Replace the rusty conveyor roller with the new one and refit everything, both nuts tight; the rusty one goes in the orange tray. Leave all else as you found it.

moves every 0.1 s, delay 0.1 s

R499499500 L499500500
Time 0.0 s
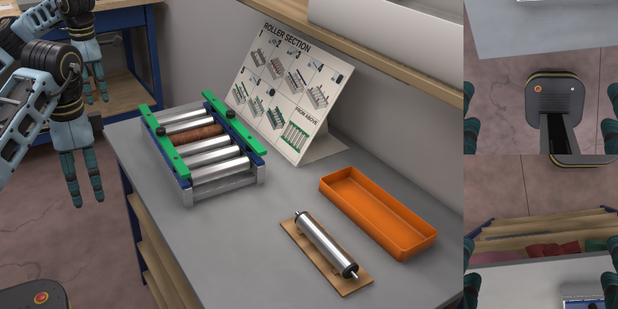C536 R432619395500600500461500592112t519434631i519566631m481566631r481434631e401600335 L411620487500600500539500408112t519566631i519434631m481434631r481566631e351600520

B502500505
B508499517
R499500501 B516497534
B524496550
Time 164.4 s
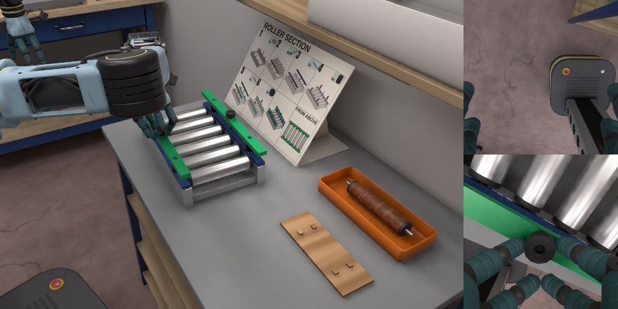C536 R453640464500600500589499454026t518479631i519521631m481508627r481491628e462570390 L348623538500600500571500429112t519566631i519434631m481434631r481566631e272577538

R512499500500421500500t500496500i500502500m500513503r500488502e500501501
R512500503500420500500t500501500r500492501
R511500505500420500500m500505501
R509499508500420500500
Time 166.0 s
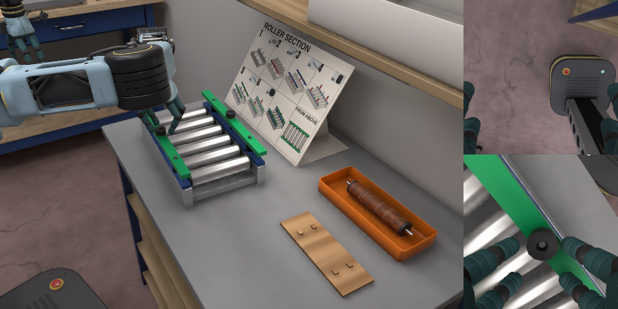C536 R456640473500600500400500506035t518474631i519526631m481525631r481474631e463571398 L348623538500600500571500429112t519566631i519434631m481434631r481566631e272577538

R489500493500421500500
R490500491500421500500
R493499489500425500500
R495500491500445500500
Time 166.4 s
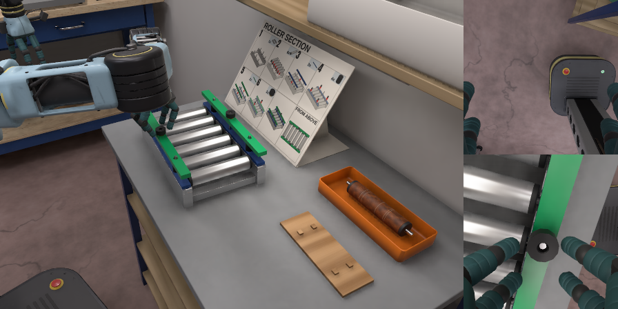C536 R452640472500600500432500426035t518474631i519526631m481525631r481474631e463571397 L348623538500600500571500429112t519566631i519434631m481434631r481566631e272578538

hold
hold
Re500496500
hold
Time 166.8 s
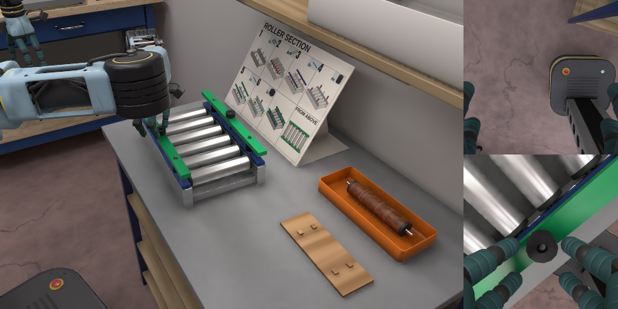C536 R451640470500600500474500403035t518474631i519526631m481525631r481474631e463573395 L348623538500600500571500429112t519566631i519434631m481434631r481566631e272578538

hold
hold
hold
Rt500511500i500489500m500489500r500512500
hold
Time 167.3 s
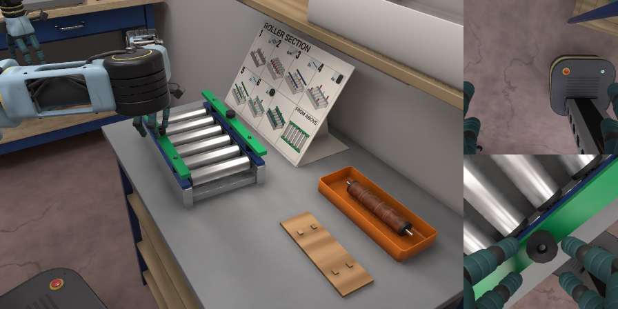C536 R451640470500600500474500403035t518474631i519526631m481525631r481474631e463572395 L348623538500600500571500429112t519566631i519434631m481434631r481566631e272577538

Rt500501500i500498500m500498500r500503499
Rt500503498i500490496m500493497r500508496
Rt500510496i500481492m500485493r500515493
Rt500514494i500476489m500479490r500521490
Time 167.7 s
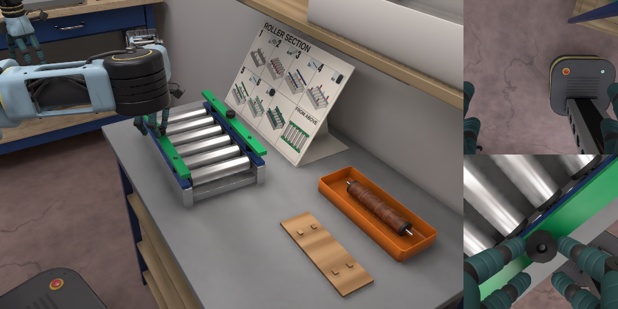C536 R451640470500600500474500403023t518480631i519520631m481517631r481483630e463572395 L348623538500600500571500429112t519566631i519434631m481434631r481566631e272577538

R500499502500513500500i500477490m500485493r500515493
R502499505500537500500t501515494i500475489m500489495r500511495
R505499508500559500500t501512496i500479491m500492497r500507497
R507499509500573500500t500513496i500476490m500490496r500509496e500498509
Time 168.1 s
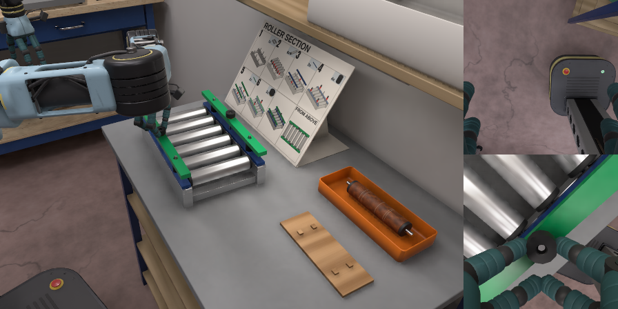C536 R451640470500600500462500408020t518483629i519519630m481506626r481495626e463572396 L348623538500600500571500429112t519566631i519434631m481434631r481566631e272577538

R510499507500578500500t500514495i500475489m500489495r500511495e500498506
R511499505501579499500e500497504
R512499503500580499500e500498502
R512499500500580499500e500498499
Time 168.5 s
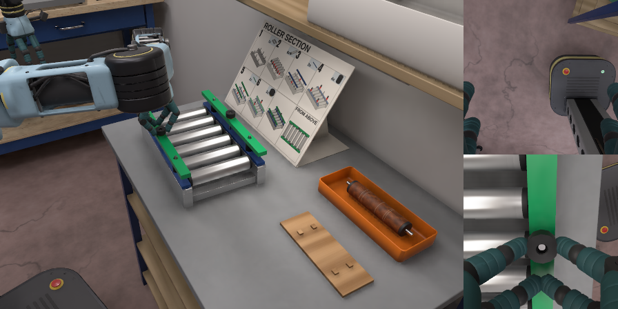C536 R454640473500600500406500466019t519483630i519519631m481506627r481495627e463572398 L348623538500600500571500429112t519566631i519434631m481434631r481566631e272577538

R513499497500580500500e500499497
R512499495500580500500e500499494
R510499492500580500500e499497494
R508499490500580499500
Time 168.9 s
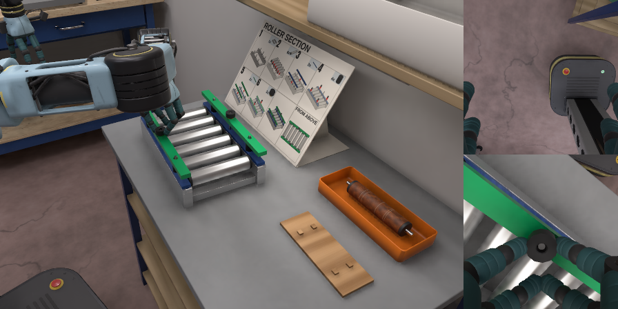C536 R458640472500600500415500553019t519483630i519519631m481506627r481495627e463571397 L348623538500600500571500429112t519566631i519434631m481434631r481566631e272577538

R506499489500580499500
R504499488500580499500
R501499487500580500500e499498488
R498499487501580500500e499499487
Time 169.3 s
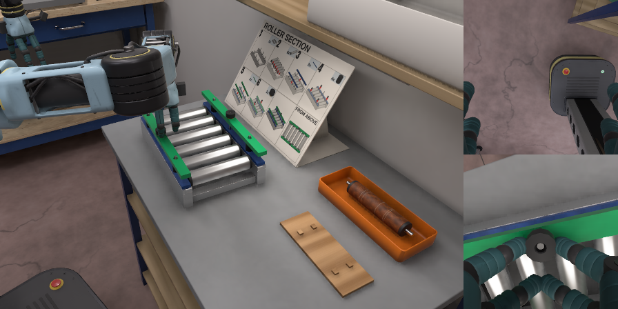C536 R460640469500600500488500599019t519482630i519518630m481506627r481495627e463571394 L347623538500600500571500429112t519566631i519434631m481434631r481566631e272578538

R495499488501580500500e499498488
R493499489500580500500i501477490e499499490
R491499491500580500500e499498494
R489499494500580500500e499497496
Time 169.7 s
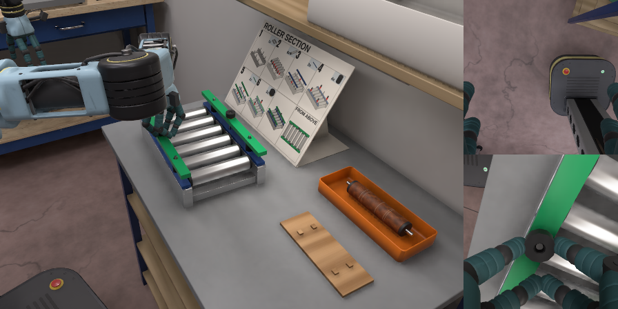C536 R458640465500600500570500572019t519482630i519517630m481506627r481495627e462571390 L348623538500600500571500429112t519566631i519434631m481434631r481566631e272577538

R488499497500580500500e500499499
R488499499501580500500e500499501
R488499502501580500500e500497505
R489499505500580500500e500495509
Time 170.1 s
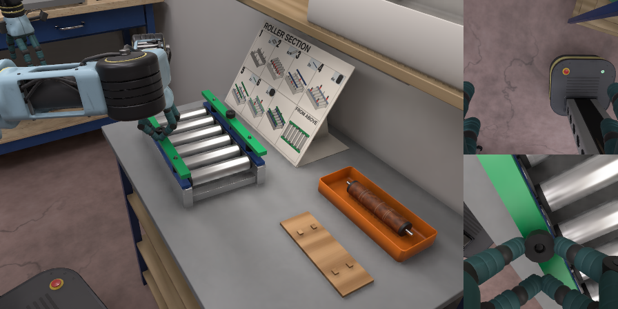C536 R455640464500600500600500490019t519481630i519517630m481506627r481495627e462570389 L347623538500600500571500429112t519566631i519434631m481434631r481566631e272577538

R491499506500567500500
R495499504500543500500
hold
hold
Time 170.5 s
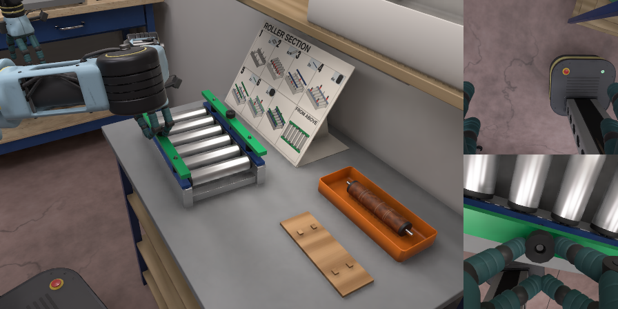C536 R452640465500600500565500424019t518482630i519517631m481506627r481495627e462569391 L348623538500600500571500429112t519566631i519434631m481434631r481566631e272577538

hold
Rt500516494i501477490
Rt500512496i501483493m500492496r500508496
R500499499500497500500t500504499i500494498m500497499r500503499
R501499499500492500500t500499500i500501500m500501500r500499500
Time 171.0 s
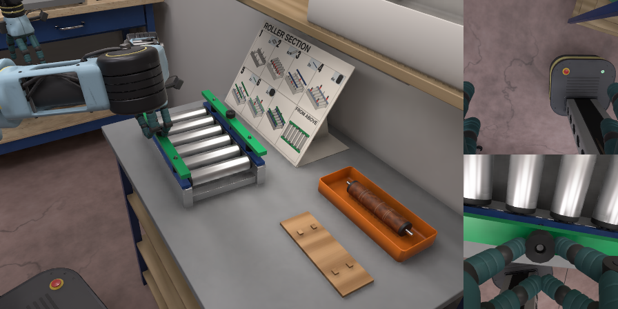C536 R452640465500600500560500420020t518481630i519517631m481506627r481495627e462569392 L347623538500600500571500429112t519566631i519434631m481434631r481566631e272577538

R503499496500471500500t500497500i500503500m500503500r500497500
R506500494501449500500t500495500i500504500m500505500r500495500
R509500493500431500500t500492500i500507500m500513502r500487502e500503492
R511500494500424500500t500496500i500505500m500514503r500486503e500502494
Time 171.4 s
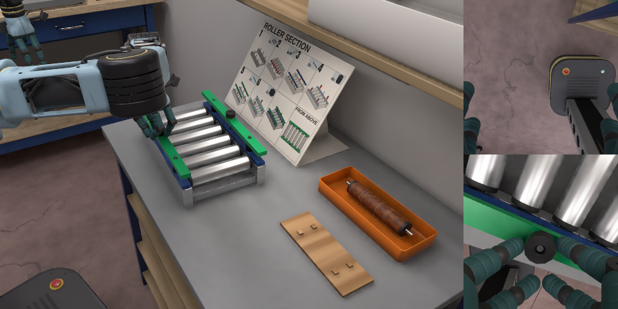C536 R453640465500600500584500445028t518477630i519521631m481510627r481490627e462570391 L348623538500600500571500429112t519566631i519434631m481434631r481566631e272577538

R512500497500421500500m500512503r500487503e500501496
R512500500500421500500e500501500
R512500503500421500500m500504501r500495501e500500504
R510499505500421500500t500500501m500503501
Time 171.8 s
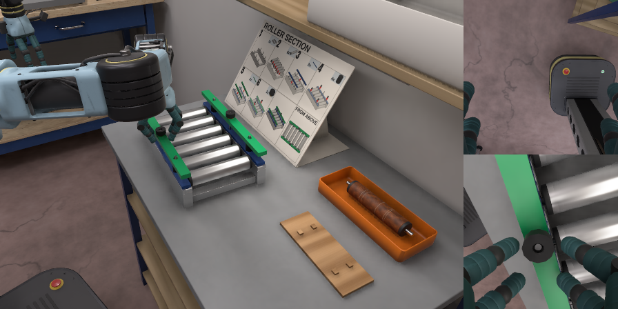C536 R457640464500600500596500529035t518474630i519525631m481523630r481477630e462570389 L348623538500600500571500429112t519566631i519434631m481434631r481566631e272577538

R509499508500420500500
R506499509500420500500
R504499511500420500500e502501512
R502500511500421500500e501498514
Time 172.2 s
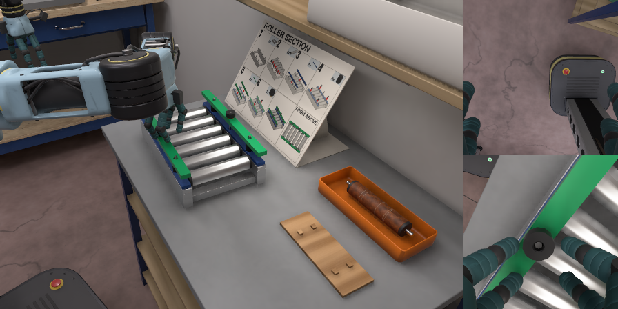C536 R460640466500600500547500588035t518474631i519525631m481525631r481475631e462571391 L348623538500600500571500429112t519566631i519434631m481434631r481566631e272578538

R499500512500421500500e501498514
R496500511501421499500e501501511
R493499510501421500500e501502510
R491499508500421500500e500500511
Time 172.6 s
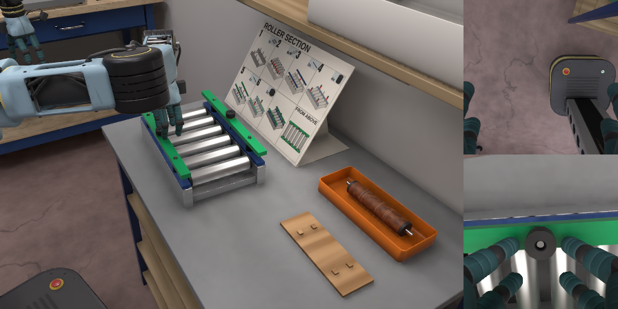C536 R460640471500600500451500587035t518474631i519525631m481525631r481475631e463571395 L348623538500600500571500429112t519566631i519434631m481434631r481566631e272577538

R489500506500421500500e500500509
R488499504500421500500e500501507
R487499502500421500500e500500505
R487499499500421500500
